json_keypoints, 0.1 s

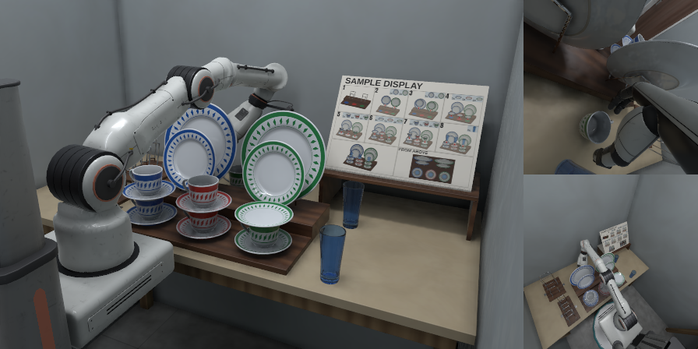R 751 21 869, 29 20 -94, -87 46 -18, 99, tips 21 6 177, 34 127 178, 9 127 178, -14 57 93, -30 55 84. Base. Camera -562 -669 1367, 85 39 -35, 42 -91 1
{"arm": {"points": [716.1, -2.6, 981.0, 803.4, -6.5, 879.3, 699.3, 48.1, 858.1], "thumb": [21.2, 6.1, 176.6], "index": [33.9, 126.8, 178.0], "middle": [9.3, 126.8, 177.9], "ring": [-13.8, 57.4, 93.4], "little": [-30.4, 55.5, 84.3]}, "base": [0.0, 0.0, 0.000]}

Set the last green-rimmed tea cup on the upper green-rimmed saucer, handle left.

{"arm": {"points": [716.4, -2.9, 976.1, 803.9, -6.9, 874.4, 699.3, 47.9, 853.1], "thumb": [21.1, 6.3, 176.6], "index": [33.2, 127.3, 178.0], "middle": [9.3, 127.0, 177.9], "ring": [-13.8, 57.4, 92.7], "little": [-30.1, 55.6, 84.2]}, "base": [0.1, 0.0, 0.000]}
